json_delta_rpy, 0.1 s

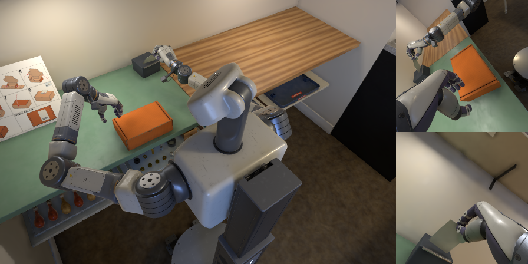R 843 -187 1025, 89 10 -45, 45 5 89, 0, tips 18 44 123, 22 52 126, 8 51 126, -12 44 119, -27 49 109. L 586 171 992, -1 10 -100, -8 99 10, 48, tips 15 -15 124, 21 -78 125, 4 -78 126, -12 -78 122, -27 -81 109. Base. Camera -273 343 1873, 51 -38 -77, -57 -82 3

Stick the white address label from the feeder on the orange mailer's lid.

{"right": {"position": {"x": -11.8, "y": 7.3, "z": 1.8}, "rotation": {"roll": 0.1, "pitch": -0.3, "yaw": -0.5}, "thumb": {"thumb_x": -1.1, "thumb_y": -0.2, "thumb_z": 0.1}, "middle": {"middle_x": 0.1, "middle_y": -1.4, "middle_z": -1.0}}}
